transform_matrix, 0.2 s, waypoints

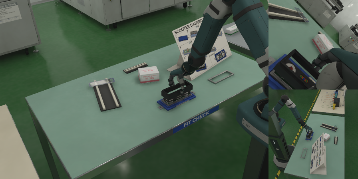R 90 -503 74, -1 1 -100, 4 -100 -1, 53, tips 16 12 124, 24 80 125, 7 80 125. Base. Camera 833 430 871, -39 -73 -56, -86 51 -7
matrix: 0.999 0.043 -0.010 0.090 0.043 -0.999 0.012 -0.503 -0.009 -0.013 -1.000 0.074; gripper: 0.053; thumb: 0.016 0.012 0.124; index: 0.024 0.080 0.125; middle: 0.007 0.080 0.125
base: 0.000 0.000 0.000

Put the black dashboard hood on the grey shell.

matrix: 0.999 0.042 -0.010 0.089 0.043 -0.999 0.012 -0.503 -0.010 -0.013 -1.000 0.073; gripper: 0.038; thumb: 0.017 0.021 0.124; index: 0.023 0.075 0.125; middle: 0.007 0.076 0.124
